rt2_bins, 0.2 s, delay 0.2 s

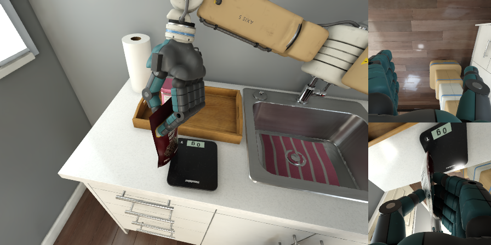R 472 -490 199, 8 34 -94, -94 35 4, 13, tips 0 -22 178, 43 17 183, 14 17 183, -14 17 183, -43 17 183. L 654 241 119, 0 0 -100, 0 -100 0, 156, tips 0 97 180, 43 -93 183, 14 -93 183, -14 -93 183, -43 -93 183. Camera 382 -181 510, 11 -69 -71, -98 -19 3

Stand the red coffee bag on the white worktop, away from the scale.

0 161 124 128 129 127 101 255 128 128 128 128 128 128 128 128 128 128 128 128 128 128 128 128 128 128 128 128 128 0 128 128 128 128 128 128 128 128 128 128 128 128 128 128 128
